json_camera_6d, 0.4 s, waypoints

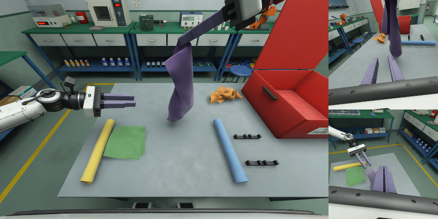R 59 -207 323, -74 12 66, 42 -67 61, 2. L -141 -38 479, 89 -3 45, 34 70 -63, 31. Base. Head 0 48. Camera 1299, 0 -67 -74
{"right": {"position": [0.059, -0.207, 0.323], "rotation": [-0.517, -0.728, -0.450, 0.424, -0.674, 0.605], "gripper": 0.002}, "left": {"position": [-0.141, -0.038, 0.479], "rotation": [0.292, -0.716, -0.634, 0.338, 0.697, -0.632], "gripper": 0.031}, "base": [0.000, 0.000, 0.000], "head": [-0.002, 0.839]}

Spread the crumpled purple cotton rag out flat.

{"right": {"position": [0.058, -0.207, 0.324], "rotation": [-0.517, -0.728, -0.450, 0.423, -0.674, 0.605], "gripper": 0.000}, "left": {"position": [-0.141, -0.038, 0.478], "rotation": [0.294, -0.718, -0.631, 0.341, 0.696, -0.632], "gripper": 0.030}, "base": [0.000, 0.000, 0.000], "head": [-0.003, 0.839]}
